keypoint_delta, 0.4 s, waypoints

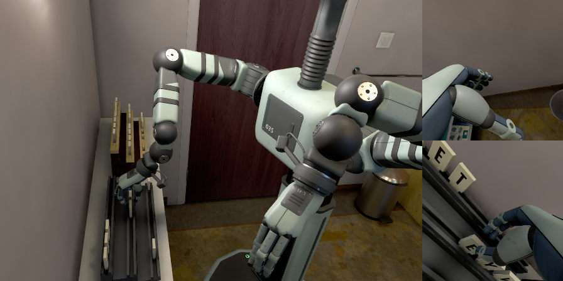R -184 755 765, 0 100 1, -98 1 -19, 20, tips 12 23 105, 20 55 105, 5 56 105, -8 34 55. L 142 429 356, 0 100 0, 67 0 74, 81, tips 13 10 103, 18 -89 104, 3 -89 105, -11 -90 102. Base. Camera 862, 5 55 83, 100 -10 0

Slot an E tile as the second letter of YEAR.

R499505503495500498504500500t500500500i500500500m500500500r500500500 L500500500 B500500500
